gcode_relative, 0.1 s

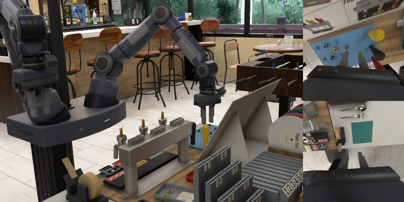R 430 -411 312, 0 0 -100, 0 -100 0, 30. L 506 340 91, 0 0 -100, -37 -93 0, 28. Base. Camera 1292 -951 579, -63 74 -25, 77 64 -4

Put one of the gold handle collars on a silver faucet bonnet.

T2 G91 G1 X1.2 Y10.4 Z-14.3 A-0.2 B0.2 C6.7 S28.4
